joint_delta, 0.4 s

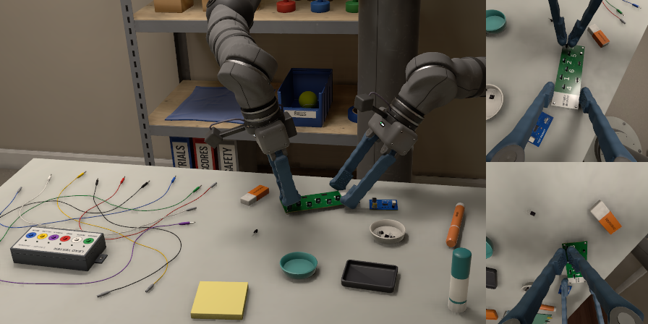R joints 59 13 -49 49 97 -112 -56, 651 -128 37, -10 22 -97, -89 -46 -2, 2. L joints 34 14 -43 85 71 -79 -3, 590 -35 20, 27 -56 -78, -90 -43 0, 48. Camera 1670 96 644, -85 -26 -46, -25 97 -7

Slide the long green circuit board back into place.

R524486484461410554232511 L498499498499494499506490
